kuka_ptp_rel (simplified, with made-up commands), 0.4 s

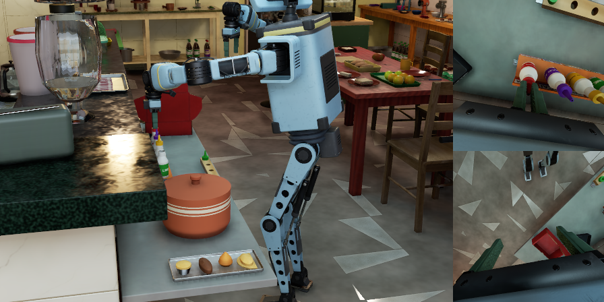R joints 100 41 -62 114 -80 115 -105, 388 -189 420, 0 1 -100, 0 100 1, 110. L joints 97 54 -99 85 -92 78 -114, 508 378 187, 0 0 -100, -58 82 0, 10. Torso joints 502. Base. Camera -724 2491 917, 37 -87 -33, -92 -39 0

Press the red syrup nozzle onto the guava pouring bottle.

L: PTP_REL {A1 -0.69, A2 -0.27, A3 -0.10, A4 -0.50, A5 -0.25, A6 -0.69, A7 -0.15}
L: GRIP(0.0)
